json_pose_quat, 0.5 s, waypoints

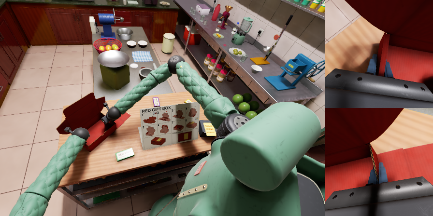R 845 -229 22, 55 -8 -83, -15 -99 -1, 3. L 868 1 22, 45 -8 -89, -18 -98 0, 14. Base. Camera 257 257 1006, 21 -63 -75, -88 -45 13
{"right": {"position": [0.845, -0.229, 0.022], "rotation": [0.017, 0.954, -0.072, 0.292], "gripper": 0.003}, "left": {"position": [0.868, 0.001, 0.022], "rotation": [0.022, 0.968, -0.086, 0.234], "gripper": 0.014}, "base": [0.000, 0.000, 0.000]}

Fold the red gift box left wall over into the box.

{"right": {"position": [0.844, -0.230, 0.010], "rotation": [0.024, 0.950, -0.078, 0.301], "gripper": 0.005}, "left": {"position": [0.865, -0.001, 0.023], "rotation": [0.017, 0.976, -0.088, 0.196], "gripper": 0.025}}
